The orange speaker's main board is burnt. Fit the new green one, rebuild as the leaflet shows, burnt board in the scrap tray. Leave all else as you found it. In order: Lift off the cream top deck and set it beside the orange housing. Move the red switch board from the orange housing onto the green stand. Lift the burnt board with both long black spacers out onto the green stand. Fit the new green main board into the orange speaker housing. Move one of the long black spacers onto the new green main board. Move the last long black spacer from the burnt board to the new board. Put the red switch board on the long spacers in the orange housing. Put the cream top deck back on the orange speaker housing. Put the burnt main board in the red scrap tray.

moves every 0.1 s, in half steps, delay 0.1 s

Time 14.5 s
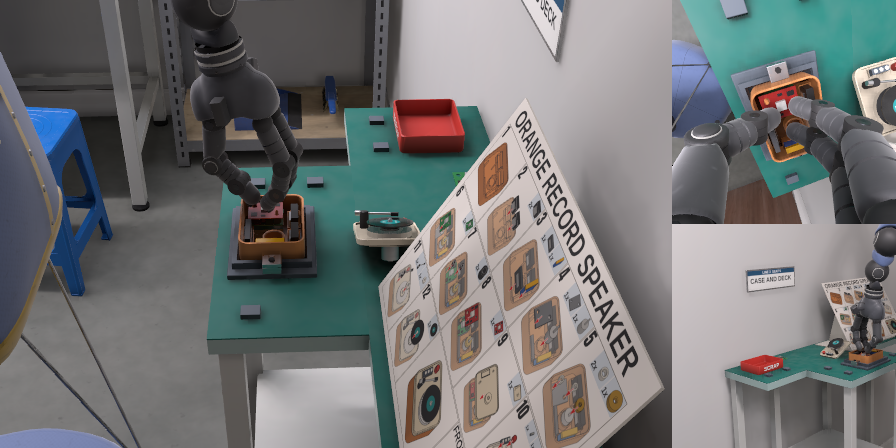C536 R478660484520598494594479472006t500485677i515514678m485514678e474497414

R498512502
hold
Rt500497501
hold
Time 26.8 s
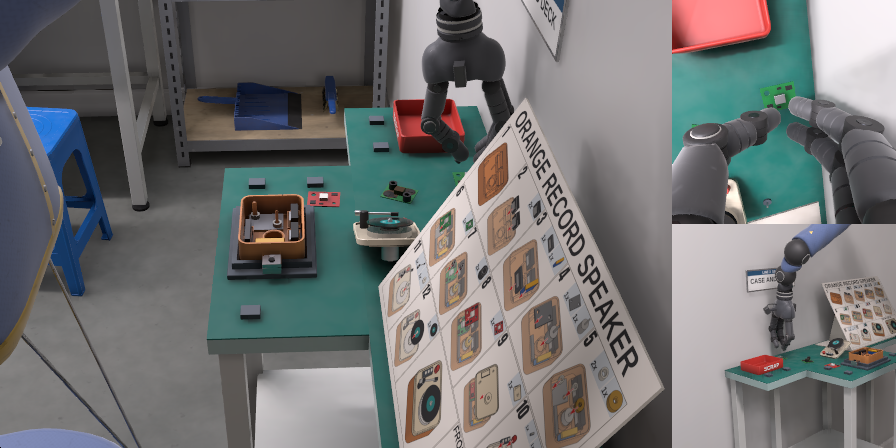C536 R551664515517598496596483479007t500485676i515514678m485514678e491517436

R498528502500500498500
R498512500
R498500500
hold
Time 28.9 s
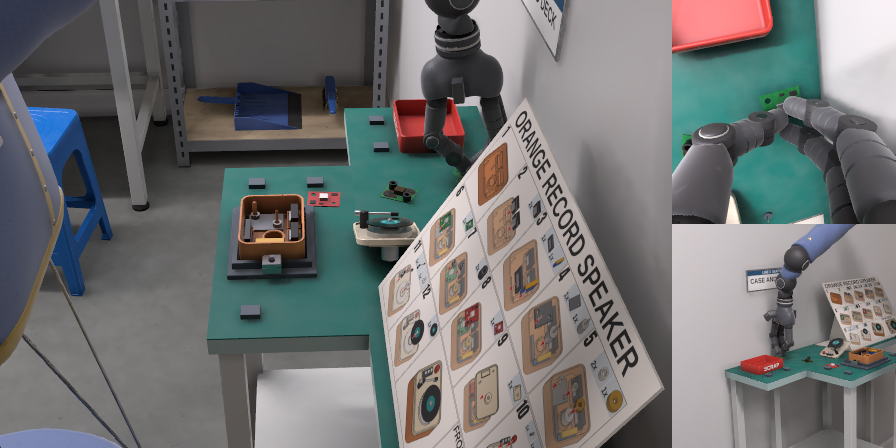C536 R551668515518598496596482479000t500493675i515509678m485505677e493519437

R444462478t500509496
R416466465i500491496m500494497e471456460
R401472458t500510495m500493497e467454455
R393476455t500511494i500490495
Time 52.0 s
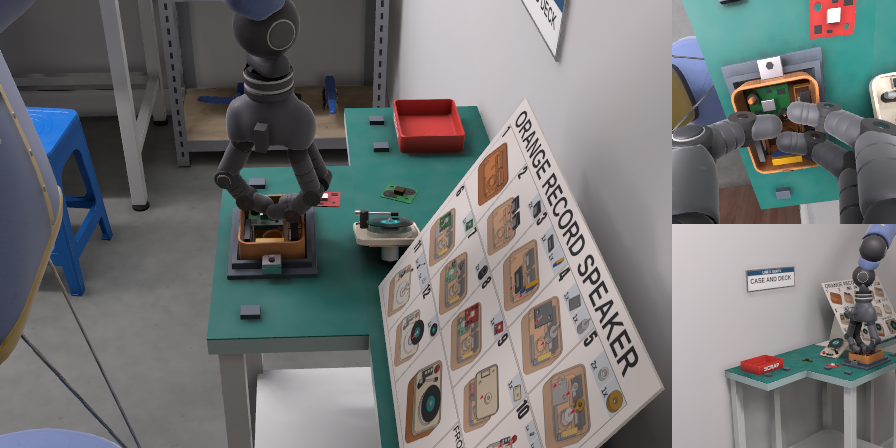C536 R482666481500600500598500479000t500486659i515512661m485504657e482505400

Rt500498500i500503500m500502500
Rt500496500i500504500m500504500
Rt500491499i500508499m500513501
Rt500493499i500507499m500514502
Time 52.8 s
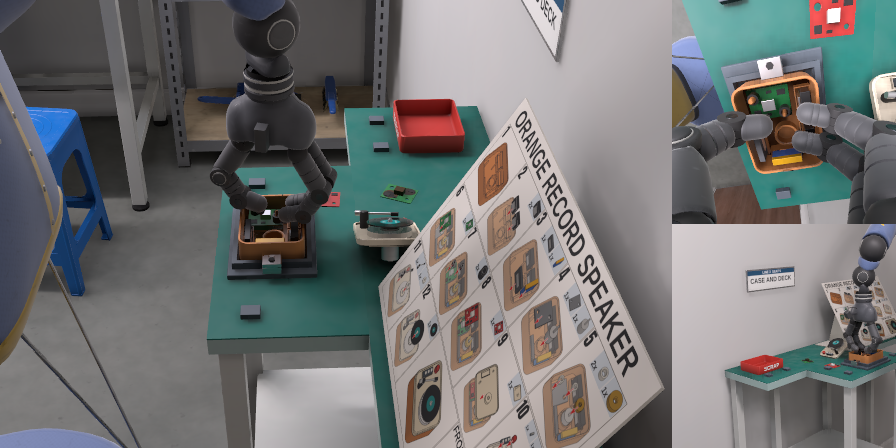C536 R482666481500600500598500479020t500477658i515521660m485519660e482505400

R500482504
R505470512m500501500
R525474536498502500500e494492522
R545490562498504500500e510506549
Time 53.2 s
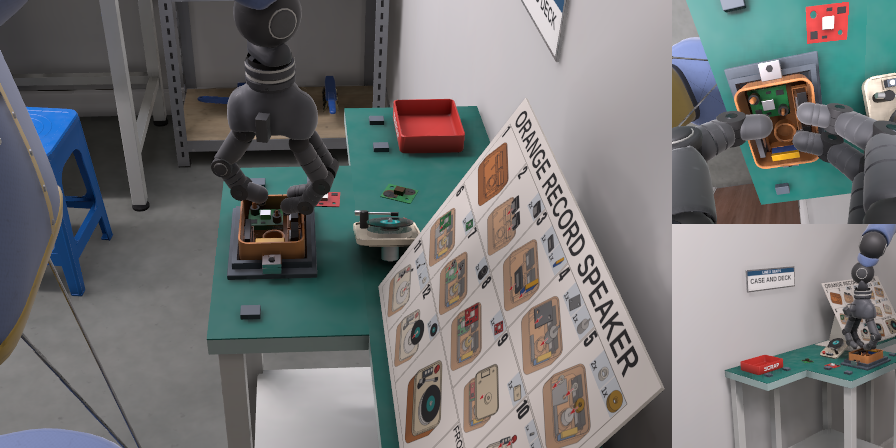C536 R483662483500600500598500479021t500477658i515521660m485520660e481503399

R558508581e527522566
R560518583500504500500e531530569
R545522564e528528556
R529520540
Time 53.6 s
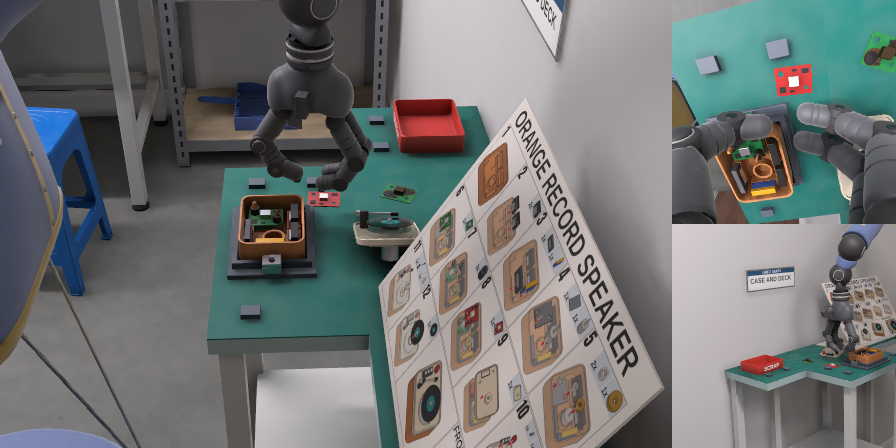C536 R495665499499600499597501476021t500477658i515521660m485521660e484506412

R513510519
hold
hold
R498498502
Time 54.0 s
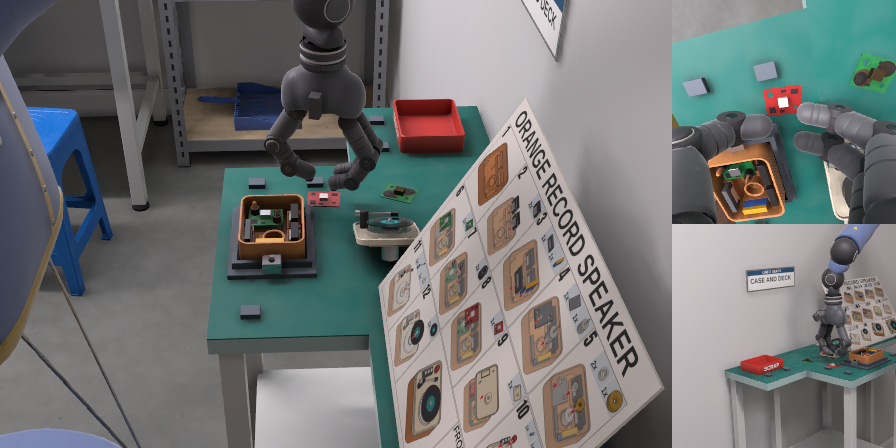C536 R498667502500600500597500476021t500477658i515521660m485521660e487509417

R498502504500502500500
R498518504500508500500
R498536504500514500500
R496542502500512500500
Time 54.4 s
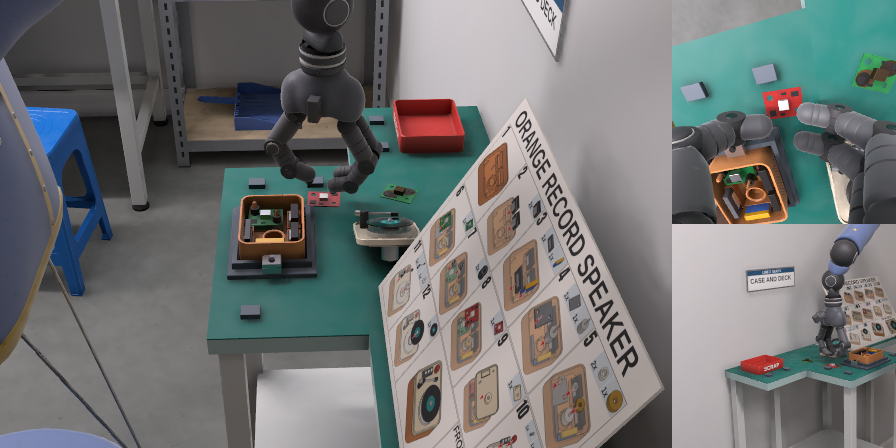C536 R498669502500600500596500472021t500477658i515521660m485521660e488510418

R498538502500508498500
R498522502500504498500
hold
hold
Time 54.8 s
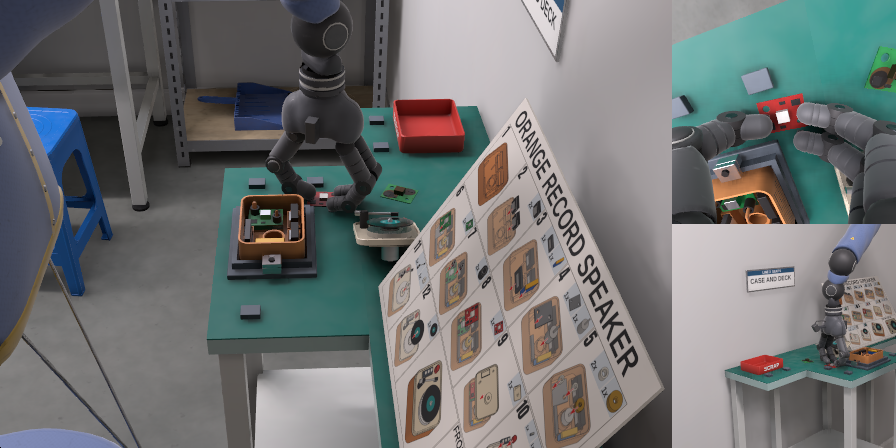C536 R498676502500600500594500467021t500477658i515521660m485521660e492516420

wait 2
Rt500505500i500495500m500495500
hold
Ri500495500m500495500
Rt500503500i500495500m500495500
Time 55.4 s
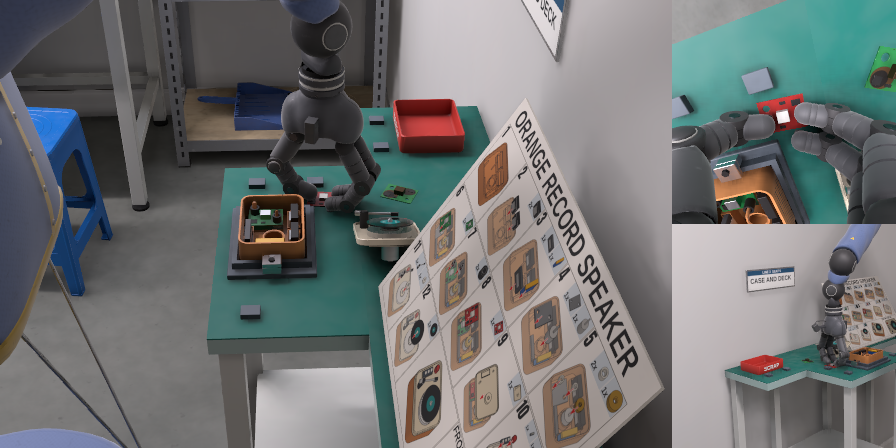C536 R498676502500600500594500467014t500481658i515518660m485518660e492516420

Rt500503500i500495500m500495500
Rt500503500i500495500m500495500
Rt500504500i500495500m500495500
Rt500501500i500498500m500495500
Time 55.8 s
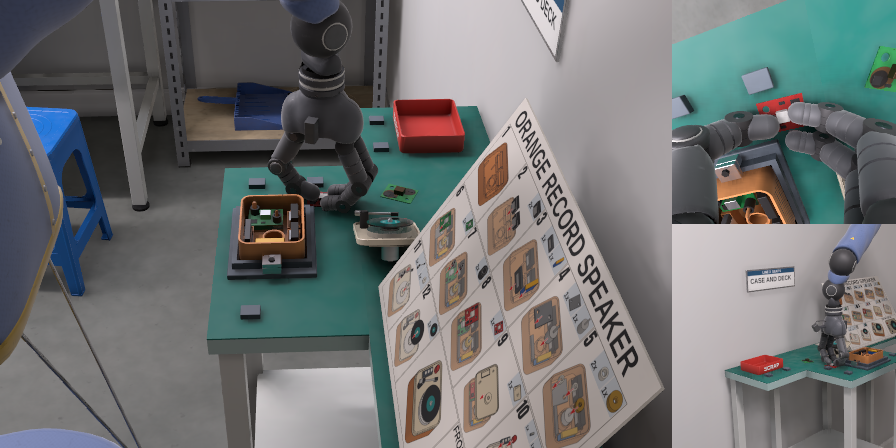C536 R498676502500600500594500467005t500484659i515512660m485512660e492516420

Rt500501499i500498499m500500499
Rt500503497i500496497m500499498
Rt500506496i500494497m500498498
Rt500507496i500494497m500497498
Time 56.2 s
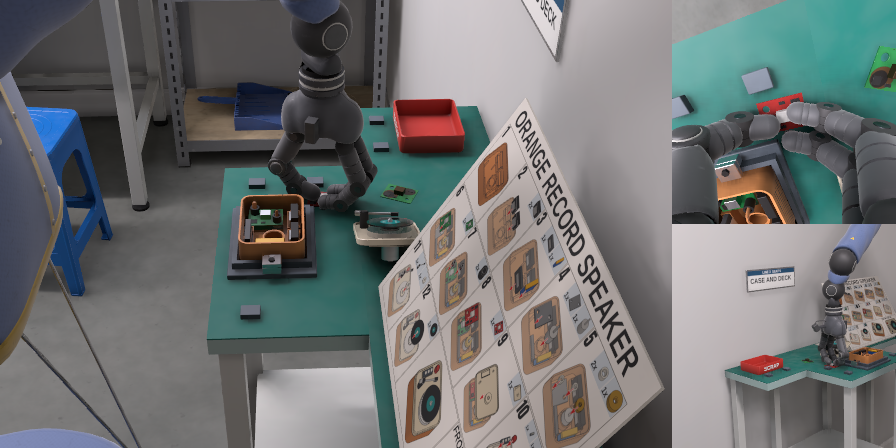C536 R498676502500600500594500467003t500485659i515512660m485509659e492516420

R498490502t500508496i500493497m500496499
R498476502i500492496
R496462500e483478487
R492452497i500490495e477470482
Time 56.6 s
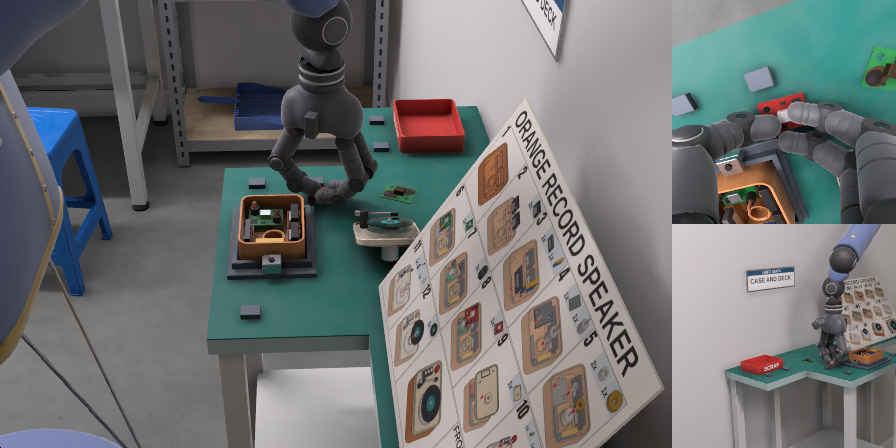C536 R498673502500600500594500467001t500486659i515513661m485505657e491515419

R477448482500498500500e470464468
R455446458500494500500
R437456439500492500500
R425474430500490500500
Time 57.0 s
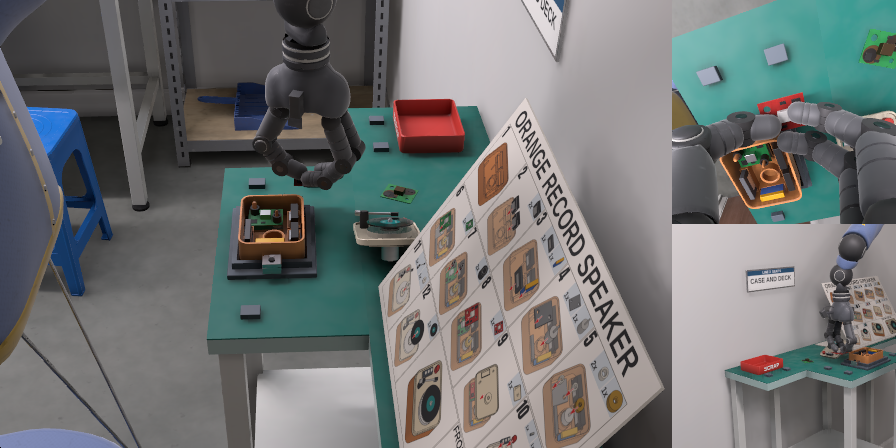C536 R491663496501600500595499470000t500486659i515512661m485504657e485507412

R433492437498492502500e480482450
R450504452498494502500e488492469
R470506474498496502500
R487504491
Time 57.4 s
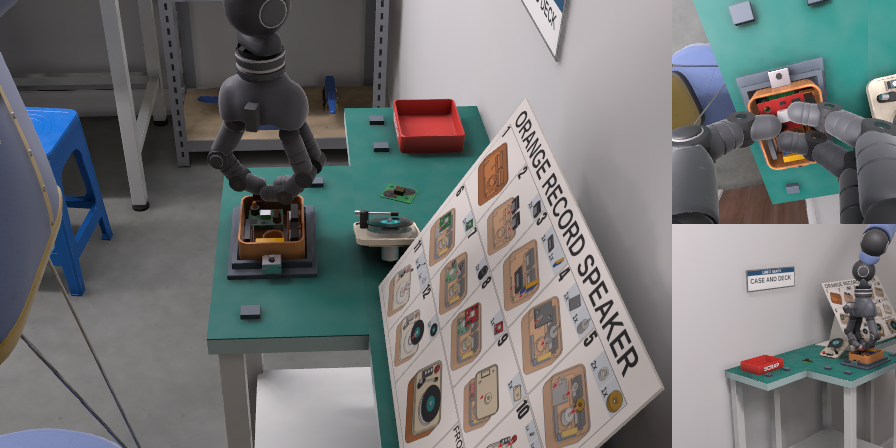C536 R479662484501600500597500475000t500486659i515512661m485504657e479502402

hold
hold
R496508504500504500500
R496518504500506500500
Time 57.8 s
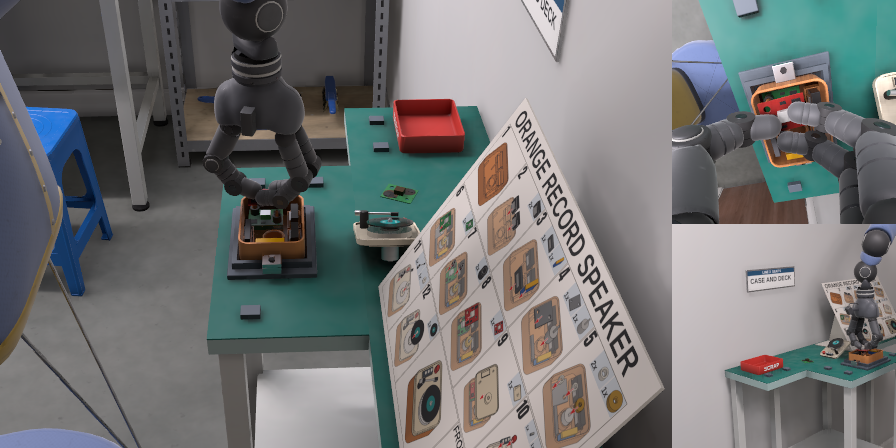C536 R479662484500600500597500475000t500486659i515512661m485504657e479502401

R496522504
R498518502500502500500
R498510502
hold
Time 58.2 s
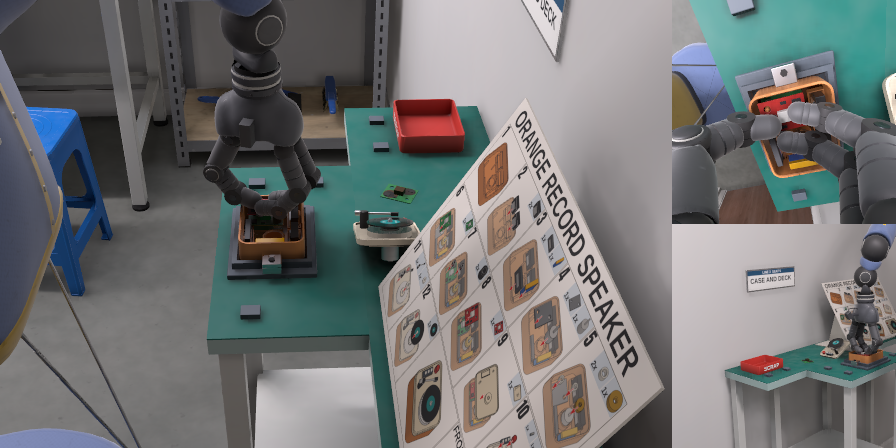C536 R478666484500600500596500472000t500486659i515513661m485504657e482505403

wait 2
Rt500503498i500495497
Rt500499500i500499500
Rt500498500i500502500m500502500
Rt500497500i500503500m500503500
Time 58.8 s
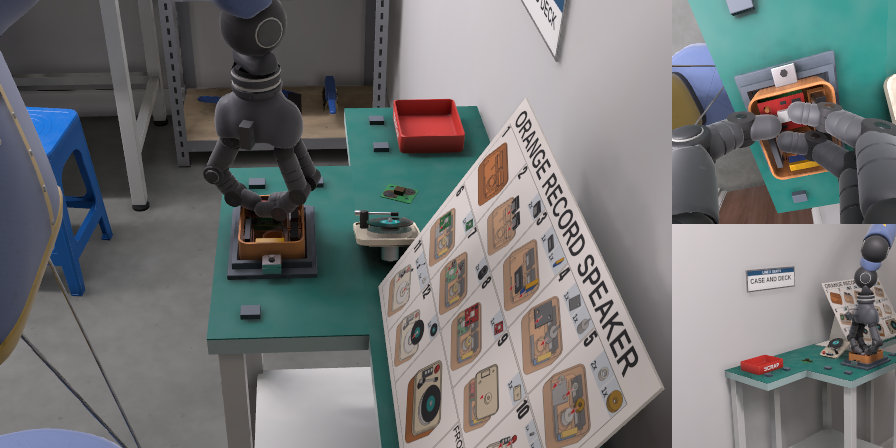C536 R478667484500600500596500472000t500486659i515513661m485504657e483505403

Rt500495500i500506500m500509501
Rt500493500i500508499m500514502
Ri500506499
Ri500503499m500508501
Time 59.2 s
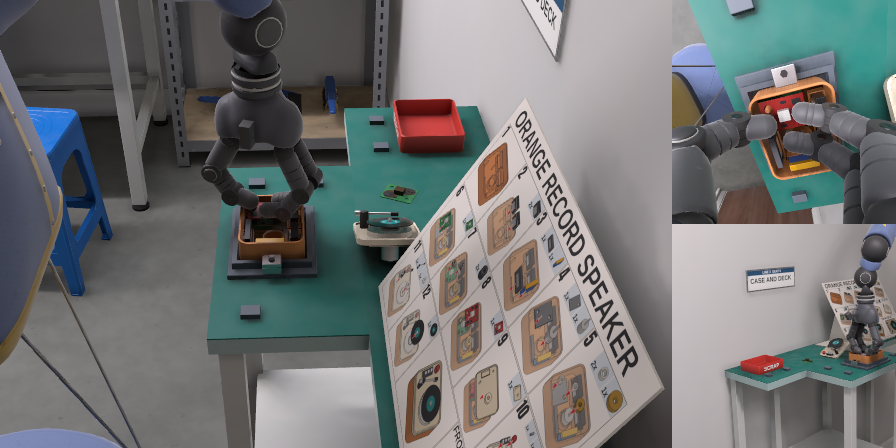C536 R478667484500600500596500472012t500481658i515518661m485513658e483505403

Rt500497501
Rm500502501
R498492502
R498480502
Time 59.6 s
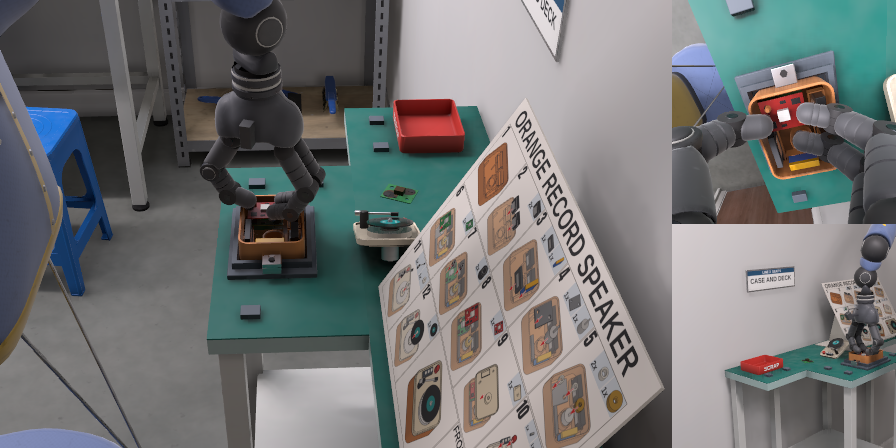C536 R478666484500600500596500472020t500478658i515521660m485520660e483505403

R498464502e477478486
R498452502t500501500
R498448502
R498456500
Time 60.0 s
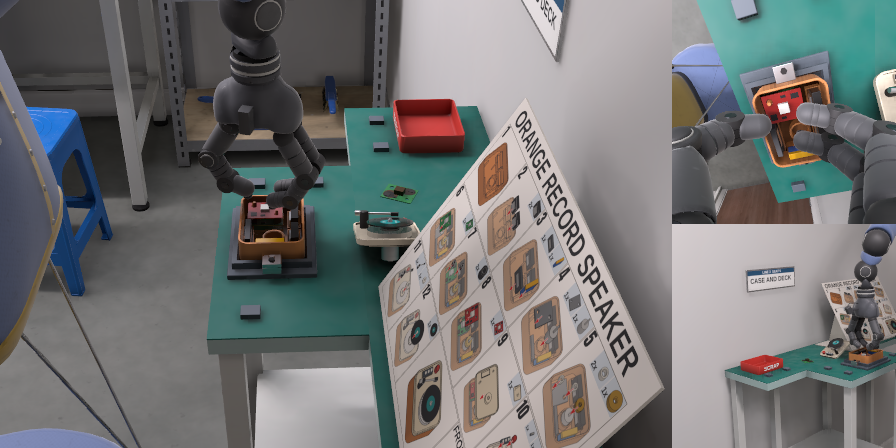C536 R478660484500600500596500472022t500476659i515521660m485521660e478501400

R500470500
R498486502
hold
hold
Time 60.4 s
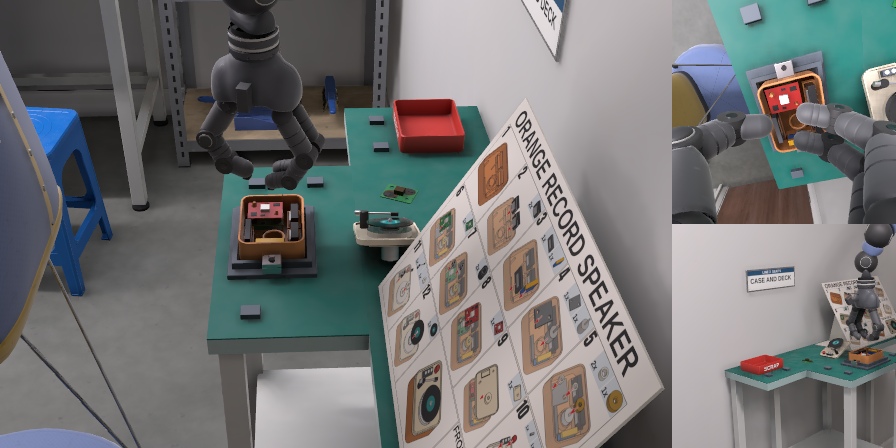C536 R478654484500600500596500472021t500477659i515521660m485521660e475498397

hold
Rt500498503i500503503m500503503
Rt500485513i500517513m500517513
Rt500461520i500542520m500542520
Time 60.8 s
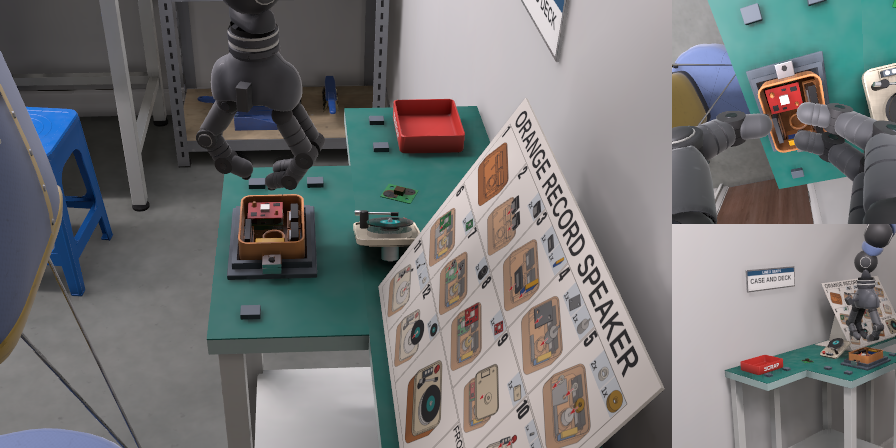C536 R478654484500600500596500472025t500476661i515523662m485523662e475498397

Rt500444515i500556515m500556515
Rt500453505i500549504m500549504
Rt500471498
Rt500486496i500513497m500512497
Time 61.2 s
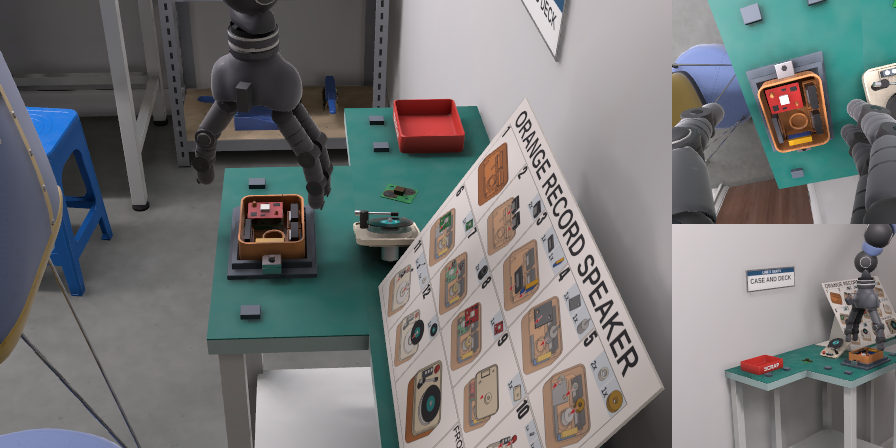C536 R478654484500600500596500472143t500418679i515583680m485583680e475498397

hold
Rt500497499i500502499
R504498500498510500500t500507500i500492500m500493500
R514496499494528500500t500513500i500488500m500489500e499500510
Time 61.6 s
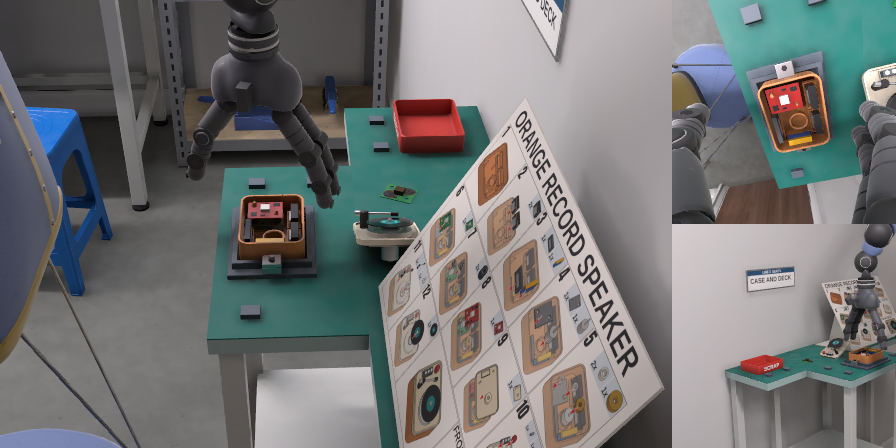C536 R478654484500600500596500472152t500409677i515590678m485589678e475498397

R524496498492552497500i500489500m500489500e501500518
R536494497488576495500t500509499i500490499m500490499e504502522
R544492495487592493500t500506499i500489499m500490499e510504527
R549492494485600491500t500506500i500489500m500490500e512506531
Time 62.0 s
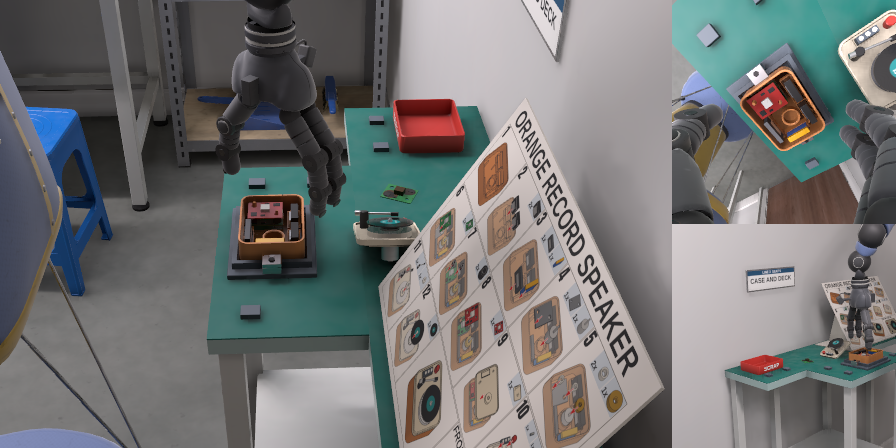C536 R485653483500600493575495434127t500424677i515574678m485574678e475498400

R549492494485602487500t500506500i500488500m500489500e513508535
R549494492485602485500t500507500i500494500m500489500e515512535
R549494492485602481500t500508500i500495500m500496500e515512537
R549496494484602479500t500508500i500496500m500496500e517514541
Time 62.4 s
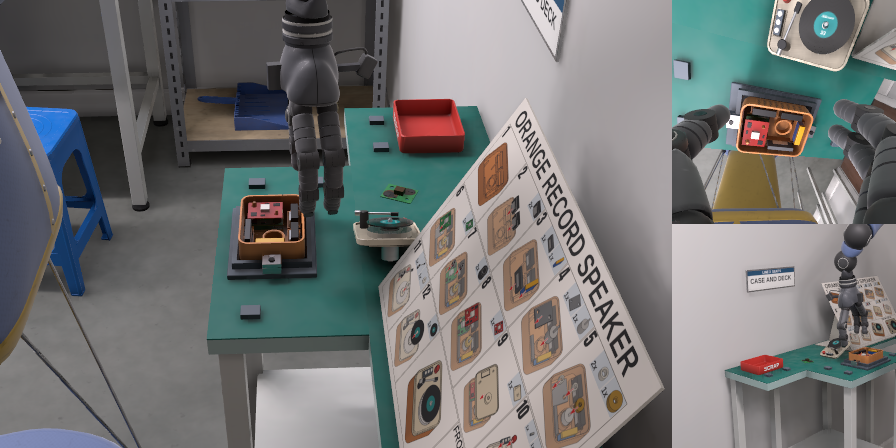C536 R495652480500598483511483402107t500432676i515562678m485561678e477500406

R549496494484600475500t500498500i500498500m500499500e517518543
R549496494484598473500t500501501i500495500m500494500e519520542
R549498494484598469500t500504500i500499500m500499500e521520542
R549500494485598467500t500506500i500499500e523522544
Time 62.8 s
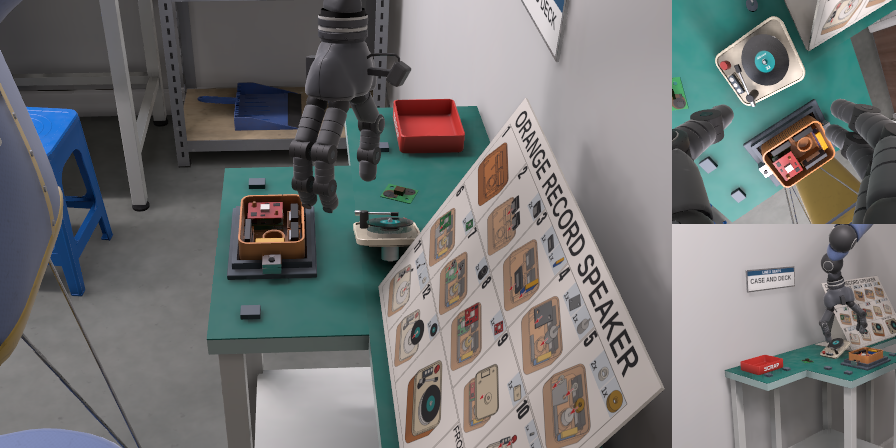C536 R506652478501596472441477422100t500435677i515558678m485557678e481503414

R549504494485594465500t500505500i500497500m500497500e523526544
R545506493487590465500t500502500i500501500m500501500e523528542
R537510495488574469500i500501500m500501500
R526514496492552475500
